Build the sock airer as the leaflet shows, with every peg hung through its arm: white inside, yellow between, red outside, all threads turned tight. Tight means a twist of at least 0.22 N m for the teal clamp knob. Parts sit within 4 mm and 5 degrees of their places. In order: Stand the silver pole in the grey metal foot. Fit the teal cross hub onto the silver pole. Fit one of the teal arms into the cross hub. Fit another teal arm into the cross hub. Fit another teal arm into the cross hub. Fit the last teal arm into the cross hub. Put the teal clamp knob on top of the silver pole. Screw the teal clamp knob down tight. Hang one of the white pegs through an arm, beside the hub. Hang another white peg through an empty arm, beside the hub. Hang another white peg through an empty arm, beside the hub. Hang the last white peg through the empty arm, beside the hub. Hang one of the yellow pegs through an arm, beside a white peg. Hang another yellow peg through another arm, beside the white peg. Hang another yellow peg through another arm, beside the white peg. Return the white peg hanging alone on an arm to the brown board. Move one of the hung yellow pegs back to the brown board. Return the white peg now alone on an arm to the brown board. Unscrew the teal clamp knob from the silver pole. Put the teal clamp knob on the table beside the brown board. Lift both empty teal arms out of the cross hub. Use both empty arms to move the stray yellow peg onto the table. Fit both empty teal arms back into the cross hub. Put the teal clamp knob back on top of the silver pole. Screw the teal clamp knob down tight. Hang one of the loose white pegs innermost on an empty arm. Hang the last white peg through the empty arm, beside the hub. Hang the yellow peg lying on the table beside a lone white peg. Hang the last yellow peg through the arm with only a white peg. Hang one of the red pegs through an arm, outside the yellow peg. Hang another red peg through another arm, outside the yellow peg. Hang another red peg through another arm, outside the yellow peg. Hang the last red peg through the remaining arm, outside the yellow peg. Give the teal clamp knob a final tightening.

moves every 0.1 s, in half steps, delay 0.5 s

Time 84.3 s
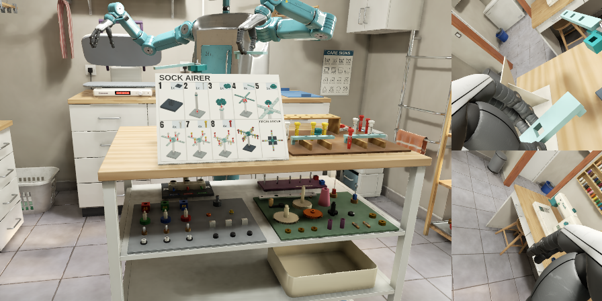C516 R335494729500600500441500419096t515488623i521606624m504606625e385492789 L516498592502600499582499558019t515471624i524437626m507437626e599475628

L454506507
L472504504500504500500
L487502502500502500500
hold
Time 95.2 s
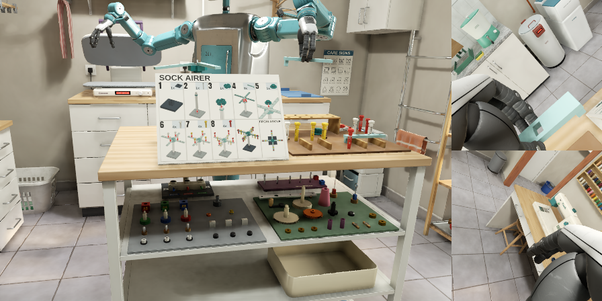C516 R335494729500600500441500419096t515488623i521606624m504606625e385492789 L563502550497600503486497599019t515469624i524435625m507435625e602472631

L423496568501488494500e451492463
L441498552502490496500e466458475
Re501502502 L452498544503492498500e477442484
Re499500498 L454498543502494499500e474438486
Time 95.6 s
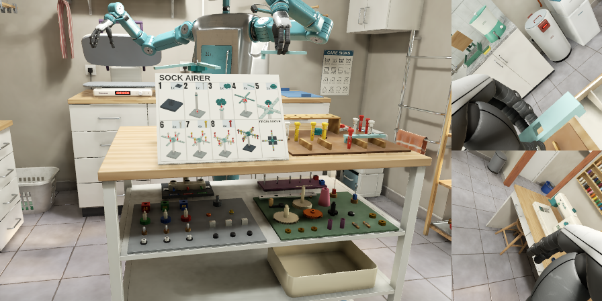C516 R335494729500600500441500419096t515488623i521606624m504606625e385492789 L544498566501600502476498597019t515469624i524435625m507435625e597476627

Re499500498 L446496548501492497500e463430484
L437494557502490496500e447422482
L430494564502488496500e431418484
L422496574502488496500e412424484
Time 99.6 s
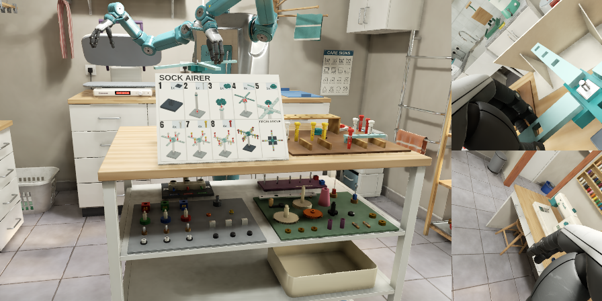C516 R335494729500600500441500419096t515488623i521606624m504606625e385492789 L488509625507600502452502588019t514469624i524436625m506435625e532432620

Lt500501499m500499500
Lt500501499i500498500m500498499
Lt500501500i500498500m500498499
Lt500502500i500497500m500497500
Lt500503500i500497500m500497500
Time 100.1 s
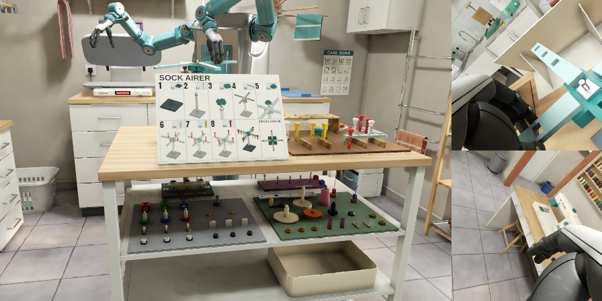C516 R335494729500600500441500419096t515488623i521606624m504606625e385492789 L488509625507600502452502588019t514470624i524436625m506435625e532432620

Lt500504500
Lm500499500
Lt501502500i500499500
Lt501501501m500499501
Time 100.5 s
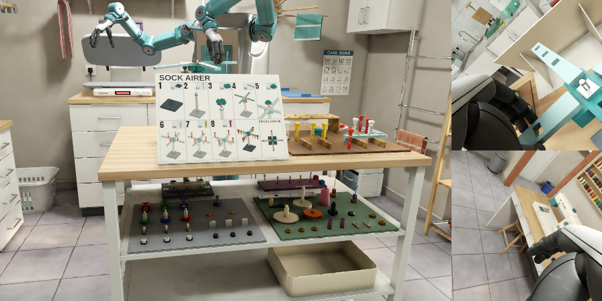C516 R335494729500600500441500419096t515488623i521606624m504606625e385492789 L488509625507600502452502588024t514472624i524433625m506433625e532432620

hold
hold
L500482500
L502464496
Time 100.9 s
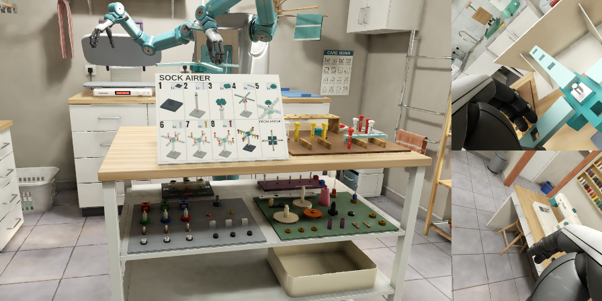C516 R335494729500600500441500419096t515488623i521606624m504606625e385492789 L488509625507600502452502588030t514475624i524431625m506430625e532432620

L510450476
L524448450500502500500
L540460420498504501500
L552478398498504501500e592516489
L557486387500504500500e591524492
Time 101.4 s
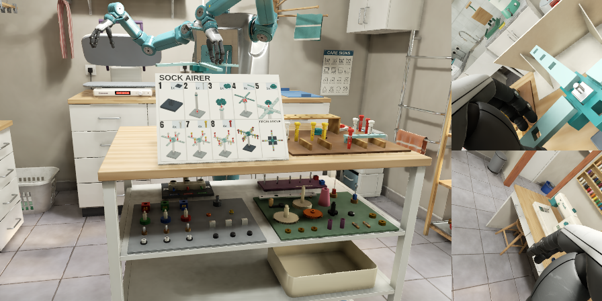C516 R335494729500600500441500419096t515488623i521606624m504606625e385492789 L488508625507600502452502588032t515476625i524430625m506429626e532432620

L559488386500506500500e585530494
L564492390498506501500e582534496
L570498393498506501500e578536501
L581508402498506501500
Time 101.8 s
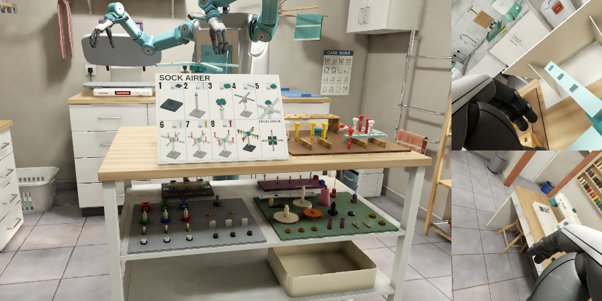C516 R335494729500600500441500419096t515488623i521606624m504606625e385492789 L492498615507600501453502588032t515476625i524430625m506429626e545430620

L590520415498506501500e585564505
L600536433497506502500e593584510
L606548450497506502500e595594520
L611556471498506501500e597596536
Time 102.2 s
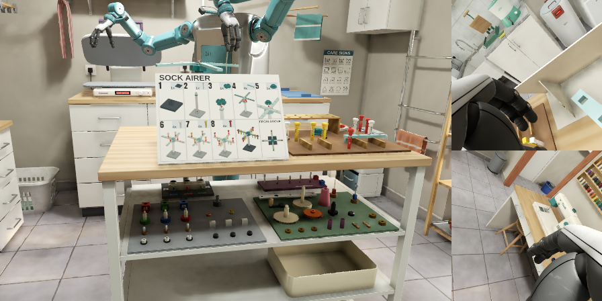C516 R335494729500600500441500419096t515488623i521606624m504606625e385492789 L505496592506600502456501590032t515476625i524430625m506429626e563436618

L611562486498506501500
L609566494498508501500
L609566497500508500500
L611568498500506500500
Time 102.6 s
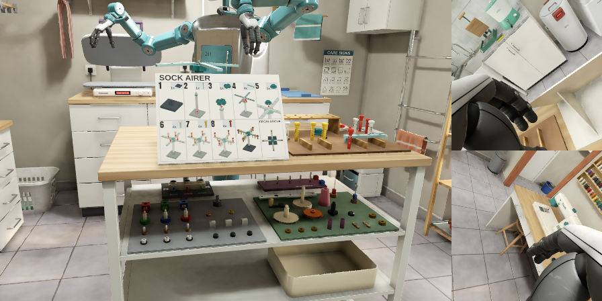C516 R335494729500600500441500419096t515488623i521606624m504606625e385492789 L523500574505600501460501592032t515476625i524430625m506429626e581449620

L610566496498506501500
L609566497498506501500
L609566497500506500500
L609568497501506502500
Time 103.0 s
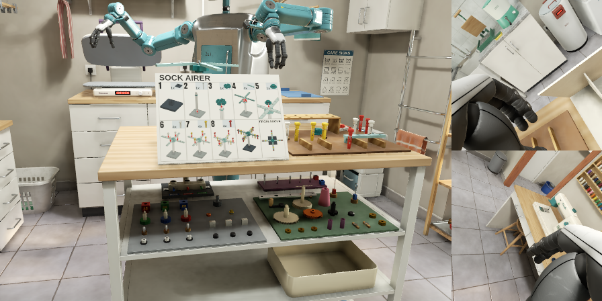C516 R335494729500600500441500419096t515488623i521606624m504606625e385492789 L547512569504600500465501594032t515476625i524430625m506429626e600469630

L610566496499506503500
L610566496498506501500
L610566496498506501500e508520538
L609566497500506500500e504518528
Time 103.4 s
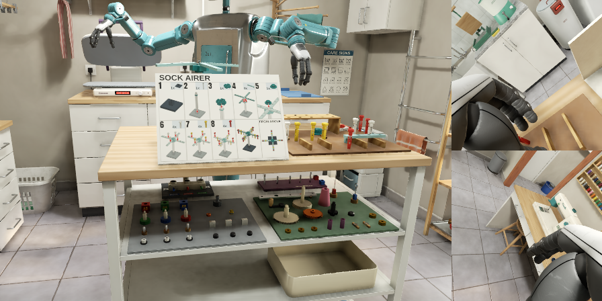C516 R335494729500600500441500419096t515488623i521606624m504606625e385492789 L570526569503600500470501595032t515476625i524430625m506429626e611483646

L607564498500506500500e501514516
L602560497498506501500
L592554496498504501500
L575544498500504500500
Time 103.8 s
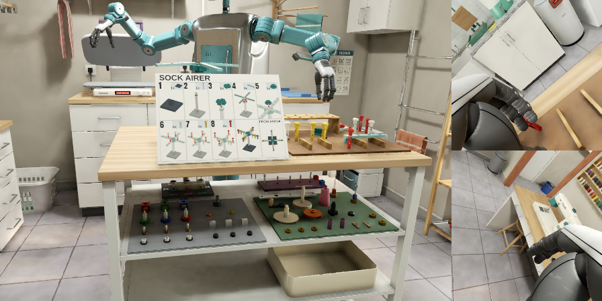C516 R335494729500600500441500419096t515488623i521606624m504606625e385492789 L593540568502600500474500597032t515476625i524430625m506429626e616489659

L559536499500504500500
L540524499e492516491
L526514499e492520496
L512508499
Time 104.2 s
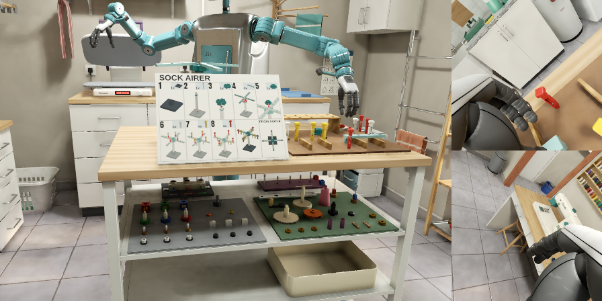C516 R335494729500600500441500419096t515488623i521606624m504606625e385492789 L615554567501600500479500598032t515476625i524430625m506429626e616492662

L504504499
hold
hold
hold
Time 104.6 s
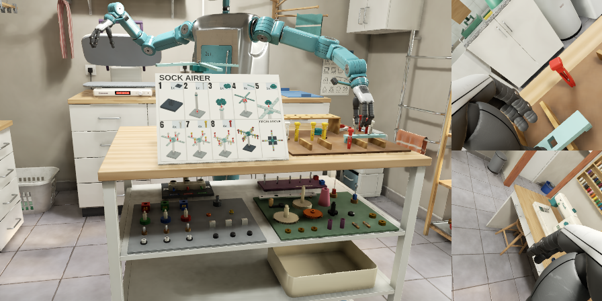C516 R335494729500600500441500419096t515488623i521606624m504606625e385492789 L629562567500600500481500598032t515476625i524430625m506429626e615493659

L498514501
L497530499498502501500
L499540498
L502542499
L500534500
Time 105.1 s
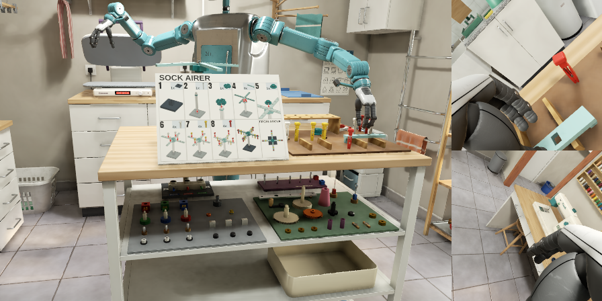C516 R335494729500600500441500419096t515488623i521606624m504606625e385492789 L630563567500600500481500598032t515476625i524430625m506429626e614495659

L500524500e491520497
Le494516499
hold
L500500500
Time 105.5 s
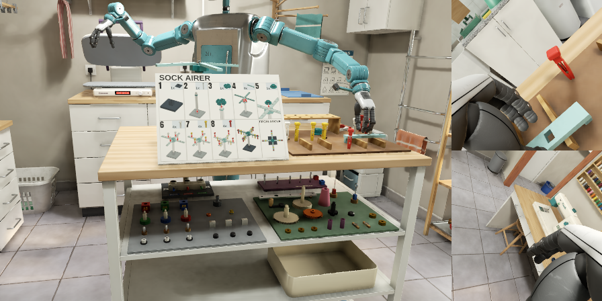C516 R335494729500600500441500419096t515488623i521606624m504606625e385492789 L630568567500600500482500598032t515476625i524430625m506429626e613497658

Lt500496500i500502500m500503500
Lt500494500i500504500m500505500
Li500504500m500506500
Lt500495500i500504500m500506500
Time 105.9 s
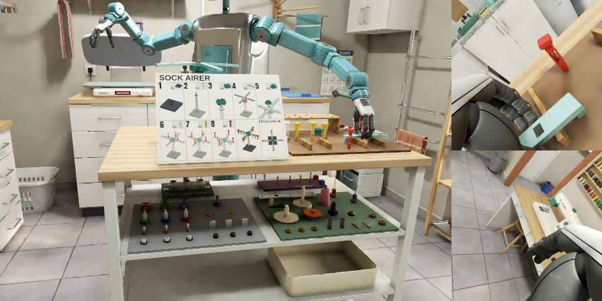C516 R335494729500600500441500419096t515488623i521606624m504606625e385492789 L630573567500600500482500598032t515476625i524430625m506429626e611500656

Lt500495500i500504500m500506500
Lt500500499i500505500m500500499
Lt500496499i500501500m500503499
Lt501489497i499503499m500505498
Lt502482495i499504498m500508497
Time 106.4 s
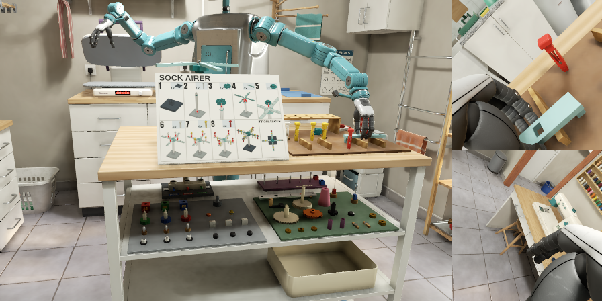C516 R335494729500600500441500419096t515488623i521606624m504606625e385492789 L630573567500600500482500598023t515472625i524433625m506434626e611500656

Lt502482495i499506498m500508497
Li499507498m500509497
hold
hold
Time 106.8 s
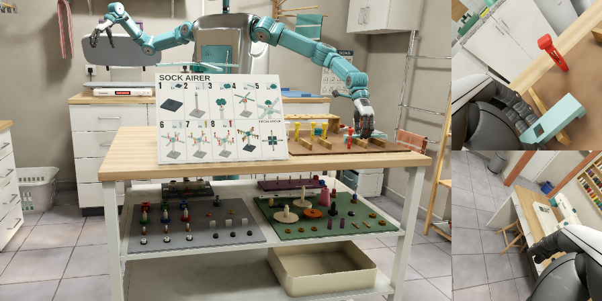C516 R335494729500600500441500419096t515488623i521606624m504606625e385492789 L630573567500600500482500598022t515472625i524436626m506435626e611500656

L500484500m499509496
L498464501500502500500
L488440508500510500500
L478426517500522500500
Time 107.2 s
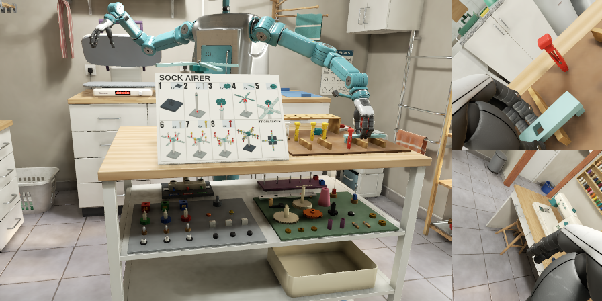C516 R335494729500600500441500419096t515488623i521606624m504606625e385492789 L630573567500600500482500598019t515470624i524435625m507436626e611500656

L462422533500544500500
L445426544500562500500e515496550
L437430550500570500500e510500544
L435430551500570500500e508496530
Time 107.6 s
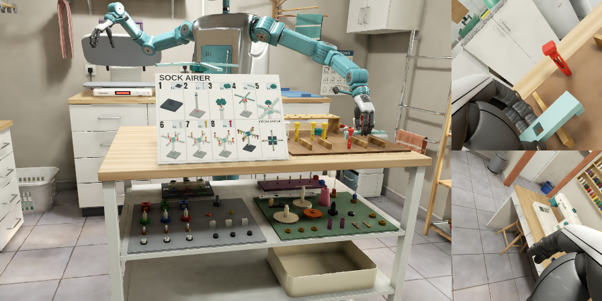C516 R335494729500600500441500419096t515488623i521606624m504606625e385492789 L630568567500600499483501599019t515470624i524435625m506436626e613499658

L435430551501572502500e506492520
L435432551501572502500e505490511
L435432551501572502500e504488502
L436432552503570501500e502490496
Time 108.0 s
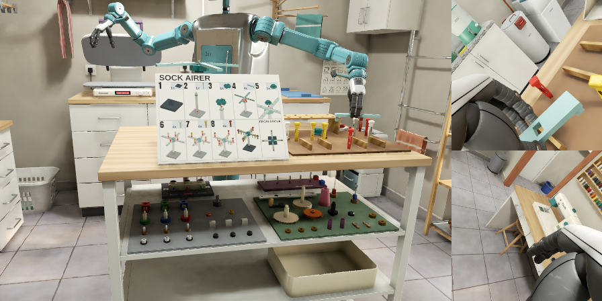C516 R335494729500600500441500419096t515488623i521606624m504606625e385492789 L621553574500600499517501599019t515470624i524435625m506436625e617495667

L435430551501572502500
L435430551501572502500
L435430551501572502500
L435432551501572502500t500484495m500508497
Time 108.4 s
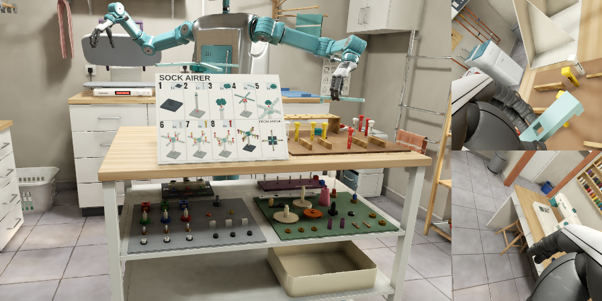C516 R335494729500600500441500419096t515488623i521606624m504606625e385492789 L607538585500600499563501578019t516470624i524435625m506436625e618493673

L434432549501570502500
L434432549502570499500
L431436548502572499500e494466456
L423442547501572502500e493456454
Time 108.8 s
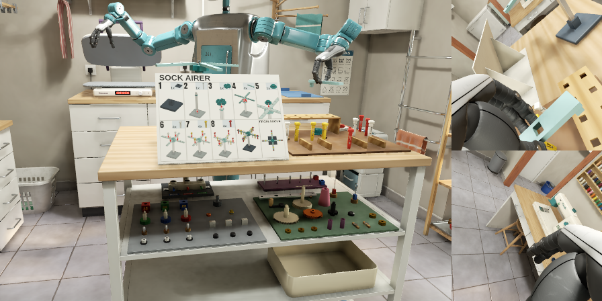C516 R335494729500600500441500419096t515488623i521606624m504606625e385492789 L594523596500600499593500537019t516470624i524435625m506436625e619491671

L415448545502572503500e488458446
L409456544503570501500e480466434
L402462541503570501500e470472426
L396470538501570502500e458472415
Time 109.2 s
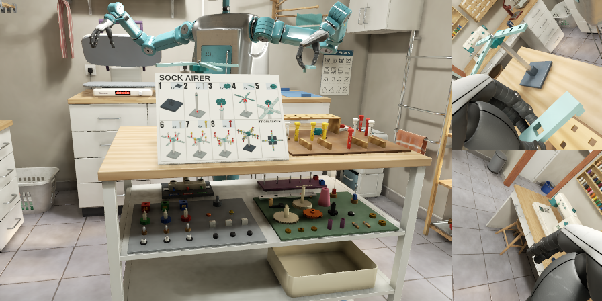C516 R335494729500600500441500419096t515488623i521606624m504606625e385492789 L580509606500600498599499487019t515470624i524435625m507436626e619486665

L389476536501570502500
L385482536501570502500
L381486534501570502500
L381488534501570502500e395452404
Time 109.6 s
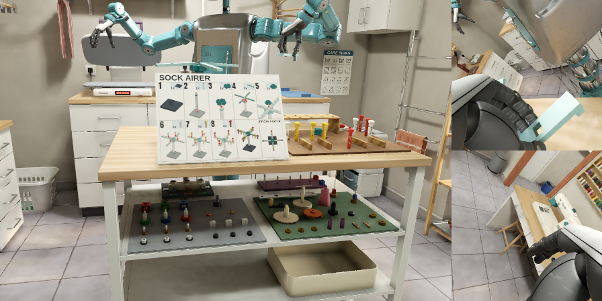C516 R335494729500600500441500419096t515488623i521606624m504606625e385492789 L563499616500600499580499440019t515470624i524435625m507436626e616478654

L381488534501568502500
L381486534501568502500
L378490534501568502500
L378492534501568502500e336464453
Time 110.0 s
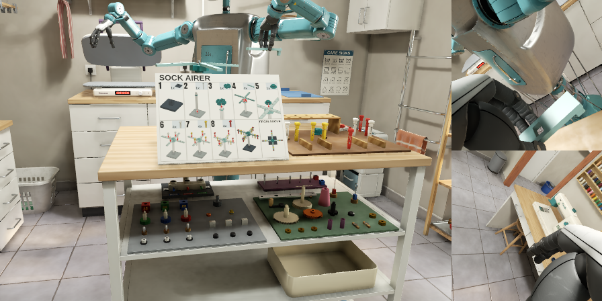C516 R335494729500600500441500419096t515488623i521606624m504606625e385492789 L539494623499600499540500408019t515470624i524435625m507436626e605471635

L377496529501568502500e335470473
L379502524499566503500e331478493
L379514516499566503500e331494510
L380522508501564502500e344486530
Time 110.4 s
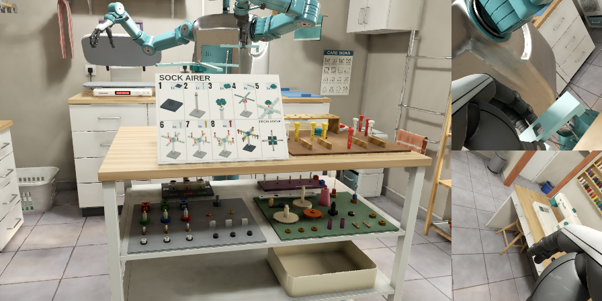C516 R335494729500600500441500419096t515488623i521606624m504606625e385492789 L514492631500600501490501400019t515470624i524435625m507436626e579461616

L392530500500556500500e364472545
L406534493498546501500e389474550
L425534488497536502500e416482547
L442530486498528504500e436486541
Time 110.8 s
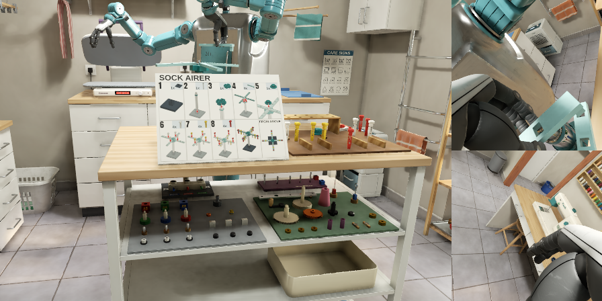C516 R335494729500600500441500419096t515488623i521606624m504606625e385492789 L488491636500600502444501417019t515470624i524435625m507436626e544455609

L462520487498518504500e461488528
L477512491498510501500e475494519
L489506495498506501500
hold
